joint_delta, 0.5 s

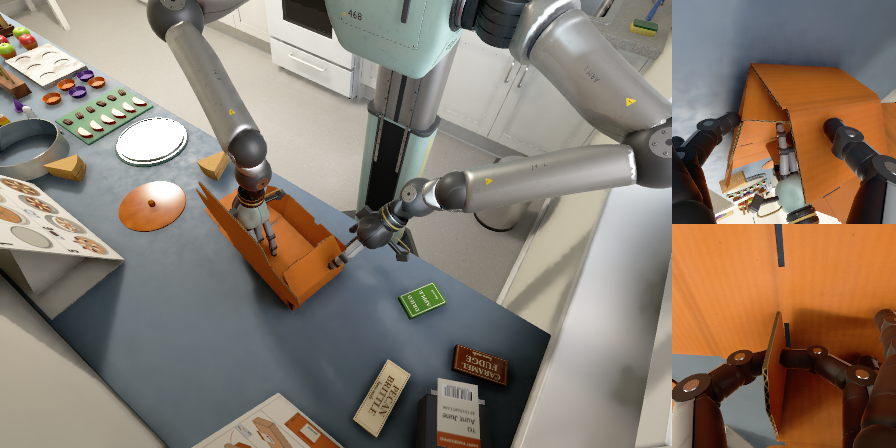R joints 84 11 -118 87 -68 -14 87, 519 -92 889, 14 -17 -98, 19 97 -14, 0, tips 0 -12 128, 23 82 143, 0 4 130, -23 77 145. L joints 78 64 -121 126 -13 -28 -55, 451 158 951, 45 -43 -78, 89 13 44, 74, tips 0 45 144, 23 -103 129, 0 -47 146, -23 -95 135. Torso joints 869. Base. Camera 817 382 1672, -48 -32 -81, -59 81 3

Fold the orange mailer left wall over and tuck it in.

R491469490470479501512500t500519486i500496503m500473477r500501500 L548339538478287391687502t500503501i500499499m500501500r500496496 T499 B500500500
